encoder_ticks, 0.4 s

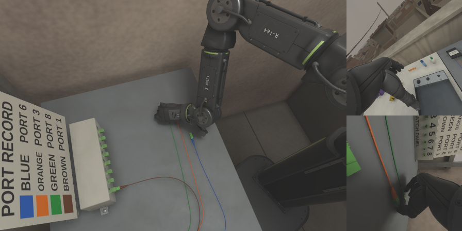R joints 11 87 -75 115 -7 -76 89, 265 -545 1, -21 -65 -73, 93 -36 5, 8, tips 13 25 90, 14 55 91, 5 36 62, -8 33 56, -18 33 50. L joints 148 29 -121 102 105 -67 64, 507 92 475, 0 0 -100, -100 0 0, 81, tips 13 10 103, 18 -89 104, 3 -90 105, -11 -90 102, -24 -88 86. Torso joints 762. Base. Camera 495 -247 744, -30 -32 -90, -79 62 4
2168,3033,1200,3351,1964,1188,3066,8,13,25,90,14,55,91,5,36,62,-8,33,56,-18,33,50,3734,2378,667,3206,3245,1287,2782,81,13,10,103,18,-89,104,3,-90,105,-11,-90,102,-24,-88,86,762,0,0,2048

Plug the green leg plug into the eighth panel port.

2167,3032,1199,3349,1963,1190,3068,3,14,28,91,14,50,91,5,36,62,-9,34,55,-18,33,50,3734,2376,667,3204,3246,1287,2781,81,13,10,103,18,-89,104,3,-90,105,-11,-90,102,-24,-88,86,762,0,0,2048
